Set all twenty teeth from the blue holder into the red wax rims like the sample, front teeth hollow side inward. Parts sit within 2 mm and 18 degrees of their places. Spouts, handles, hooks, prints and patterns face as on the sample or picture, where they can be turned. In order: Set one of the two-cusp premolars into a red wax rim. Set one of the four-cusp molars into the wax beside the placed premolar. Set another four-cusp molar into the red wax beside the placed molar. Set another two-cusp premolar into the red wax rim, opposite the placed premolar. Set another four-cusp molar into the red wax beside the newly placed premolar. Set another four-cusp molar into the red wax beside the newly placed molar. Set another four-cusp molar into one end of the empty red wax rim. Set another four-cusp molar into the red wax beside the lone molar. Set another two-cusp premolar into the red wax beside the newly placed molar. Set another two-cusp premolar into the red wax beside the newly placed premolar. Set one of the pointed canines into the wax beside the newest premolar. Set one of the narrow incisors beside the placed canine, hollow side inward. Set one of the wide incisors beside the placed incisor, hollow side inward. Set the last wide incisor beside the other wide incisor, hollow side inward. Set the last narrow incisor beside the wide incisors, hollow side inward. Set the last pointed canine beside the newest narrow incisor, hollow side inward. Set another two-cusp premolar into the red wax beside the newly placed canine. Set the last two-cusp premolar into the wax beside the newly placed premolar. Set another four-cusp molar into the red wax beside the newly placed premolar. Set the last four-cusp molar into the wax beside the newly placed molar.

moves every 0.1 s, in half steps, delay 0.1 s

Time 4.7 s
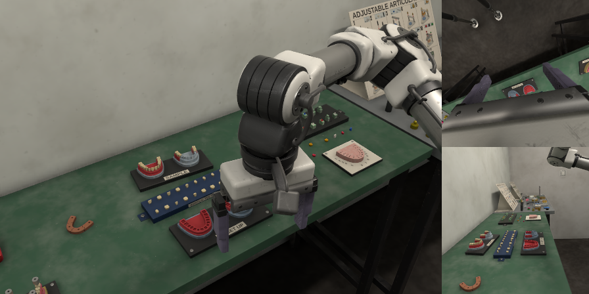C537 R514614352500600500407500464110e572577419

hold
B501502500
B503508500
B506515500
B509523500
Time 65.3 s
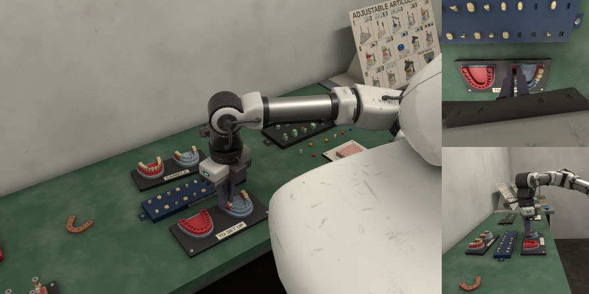C537 R501664421500600499570500572007e592607420

hold
R500498500
R500488500
R500478500500498500500
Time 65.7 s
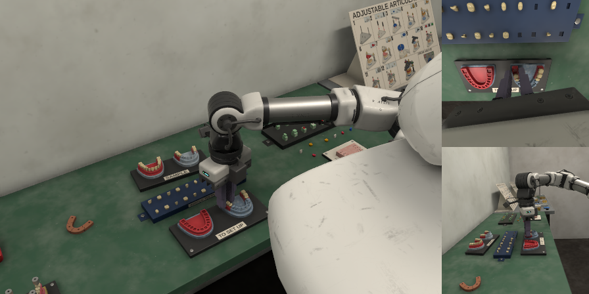C537 R501664421500600500570500572016e592608420

R499476502500488500500
R497480503500476500500
R492486506500468500500
R489494509500464500500
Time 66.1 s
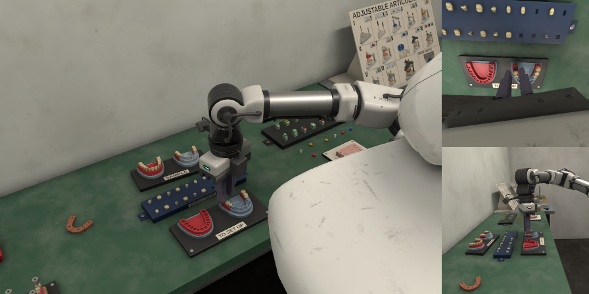C537 R501659421500600500563500577016e592607420

R486498513500460500500
R484498512500460500500
R484496514500460500500
R484498514500462500500
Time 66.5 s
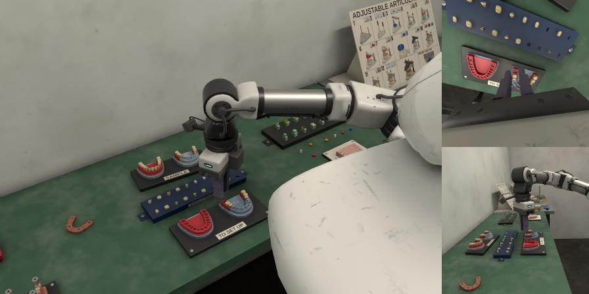C537 R498658423500600500540500592016e589609422

R483500516500462500500
R481500515500460500500
R481500515500460500500
R482500513500460500500
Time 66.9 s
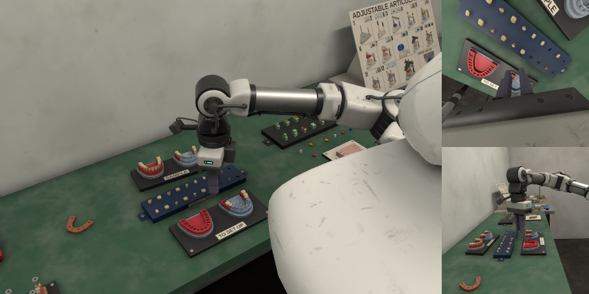C537 R494658427500600499513501599016e585611424

R484502514500462500500
R484502514500462500500
R483504516500462500500
R484506514502460501500
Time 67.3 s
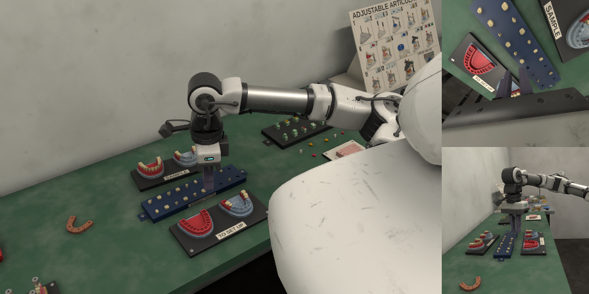C537 R491658429500600499484501599016e580614426

R484512512502460501500
R489518509500462500500
R492522506500466500500
R495524505500470500500
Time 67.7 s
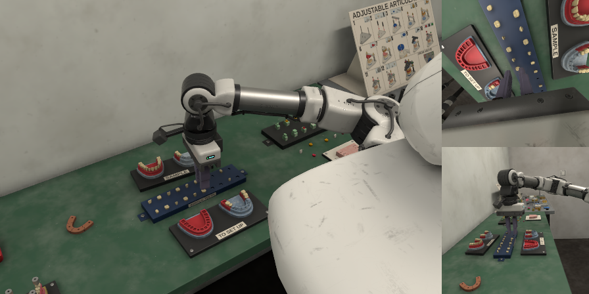C537 R488660432500600500457500590016e577617427

R498524501500482500500
R499522502
R500516500
R500510500500500500500
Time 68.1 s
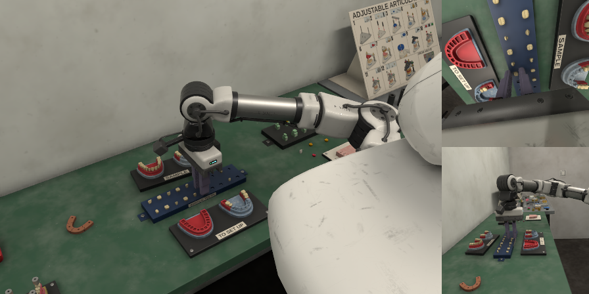C537 R487665433500600500445500583016e577620428

hold
R500502500
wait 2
R500500500500500500484
hold
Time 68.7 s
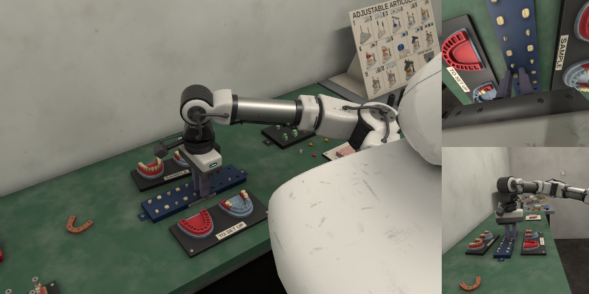C537 R487666433500600500445500583016e577620428

hold
hold
R500500500
hold
R500496500
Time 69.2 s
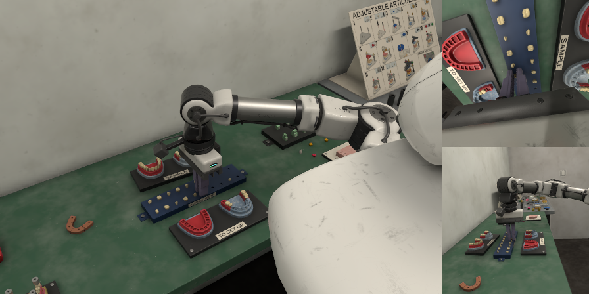C537 R487666433500600500445500583007e577620428

R500488500
R500478500500506500500
R502464499500518500500
R505456497500530500500
R505470495500536500500
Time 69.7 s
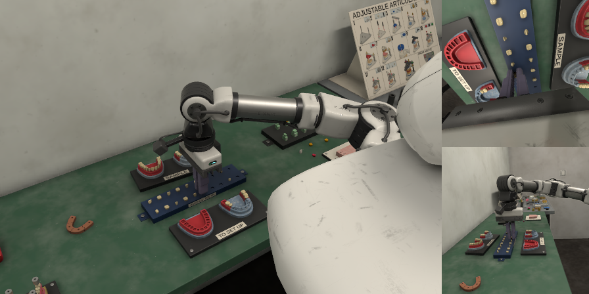C537 R487663432500600500449500586007e577618428

R508482494500538500500e507490496
R511488491500538500500
R513496489500538500500
R513498489498538499500
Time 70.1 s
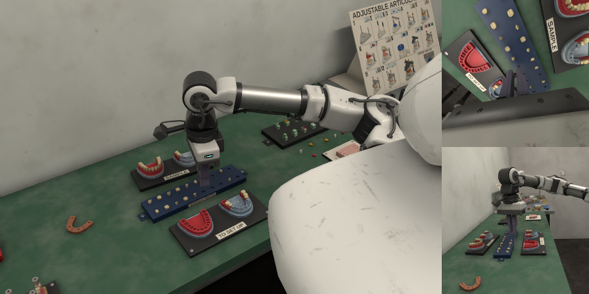C537 R489658431500600500474500597007e578615427

R513498489498538499500
R513498489500538500500
R516500488500538500500
R516500488500538500500
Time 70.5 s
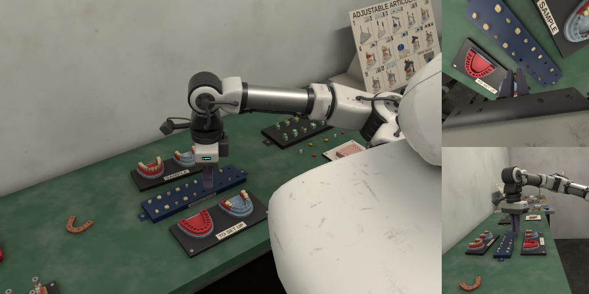C537 R492658429500600499501501600007e582613425

R513500489500538500500
R513502489500538500500
R515502490500538500500
R516502488500538500500
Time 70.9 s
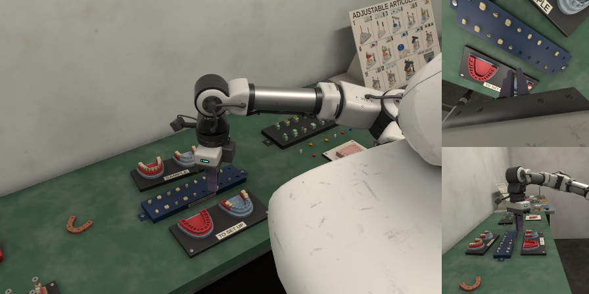C537 R495658427500600500529500596007e585611424

R513502489500540500500
R512502489498538499500
R513502491501538498500
R510502493501538498500
